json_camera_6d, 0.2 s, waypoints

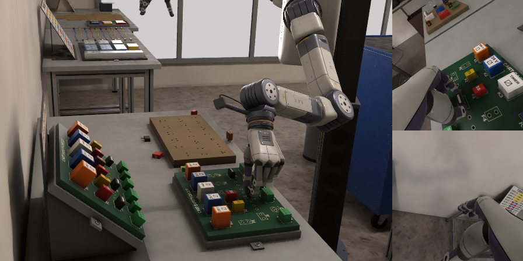R -152 -458 1888, -4 94 34, -99 -9 14, 96, tips 15 -12 123, 21 106 124, 4 106 125, -13 107 122, -28 104 102. L 123 133 1107, -20 94 29, -26 -33 91, 11, tips 15 -30 124, 15 -66 125, 6 -45 62, -10 -42 56, -22 -42 51. Base. Camera 554, 4 -94 -35
{"right": {"position": [-0.152, -0.458, 1.888], "rotation": [-0.168, 0.335, -0.927, -0.985, -0.092, 0.145], "gripper": 0.096, "thumb": [0.015, -0.012, 0.123], "index": [0.021, 0.106, 0.124], "middle": [0.004, 0.106, 0.125], "ring": [-0.013, 0.107, 0.122], "little": [-0.028, 0.104, 0.102]}, "left": {"position": [0.123, 0.133, 1.107], "rotation": [-0.945, -0.110, -0.309, -0.258, -0.333, 0.907], "gripper": 0.011, "thumb": [0.015, -0.030, 0.124], "index": [0.015, -0.066, 0.125], "middle": [0.006, -0.045, 0.062], "ring": [-0.010, -0.042, 0.056], "little": [-0.022, -0.042, 0.051]}, "base": [0.000, 0.000, 0.000]}

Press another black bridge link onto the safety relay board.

{"right": {"position": [-0.152, -0.458, 1.888], "rotation": [-0.168, 0.335, -0.927, -0.985, -0.091, 0.145], "gripper": 0.096, "thumb": [0.015, -0.012, 0.123], "index": [0.021, 0.106, 0.124], "middle": [0.004, 0.106, 0.125], "ring": [-0.013, 0.107, 0.122], "little": [-0.028, 0.104, 0.102]}, "left": {"position": [0.123, 0.137, 1.108], "rotation": [-0.944, -0.110, -0.310, -0.259, -0.333, 0.907], "gripper": 0.000, "thumb": [0.016, -0.043, 0.120], "index": [0.017, -0.053, 0.121], "middle": [0.006, -0.045, 0.063], "ring": [-0.010, -0.042, 0.056], "little": [-0.021, -0.041, 0.051]}, "base": [0.000, 0.000, 0.000]}
